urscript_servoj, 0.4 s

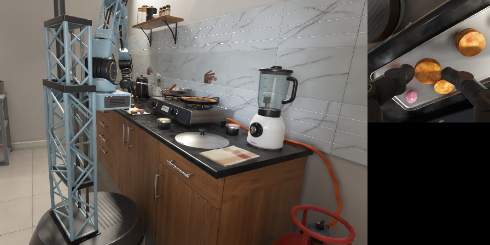R joints -43 22 2 133 -16 26 15, 409 310 891, 8 -7 -99, 71 71 0, 39, tips 0 -33 176, 30 102 173, 0 29 177, -30 100 174. Torso joints 481. Base. Camera -464 -1168 1157, 68 69 -23, 72 -69 7
servoj([-0.7532, 0.3910, 0.0422, 2.3132, -0.2872, 0.4513, 0.2646])
rq_move(190)
set_thumb([0.000, -0.033, 0.176])
set_index([0.030, 0.102, 0.173])
set_middle([0.000, 0.029, 0.177])
set_ring([-0.030, 0.100, 0.174])
set_torso([0.481])
set_base([0.000, 0.000, 0.0000])

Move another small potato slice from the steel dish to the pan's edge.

servoj([-0.7672, 0.1513, 0.0843, 2.2870, -0.1866, 0.7204, 0.3058])
rq_move(214)
set_thumb([0.000, -0.029, 0.175])
set_index([0.030, 0.101, 0.174])
set_middle([0.000, 0.023, 0.176])
